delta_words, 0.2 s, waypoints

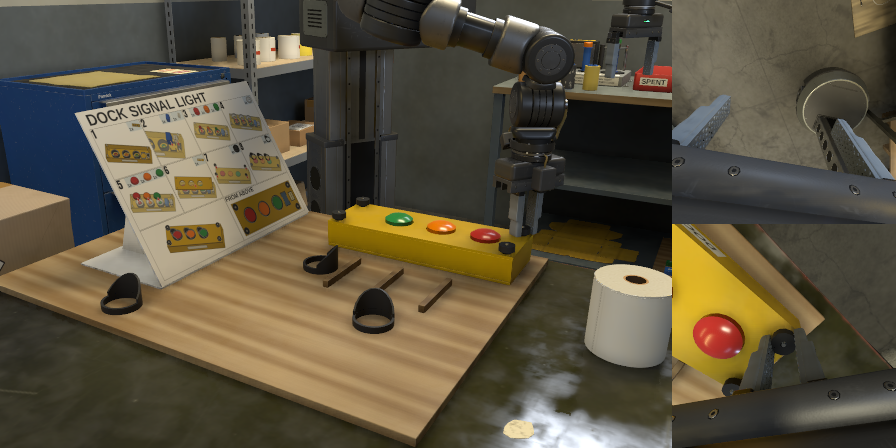R 318 383 1024, 0 100 -1, 91 0 42, 23. L 652 175 1459, 0 100 0, -89 0 -45, 110. Base. Camera 458, 0 34 94, 100 0 0

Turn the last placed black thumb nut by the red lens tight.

R left 1 away 2 cw 33 close 10 L away 1 B500500500
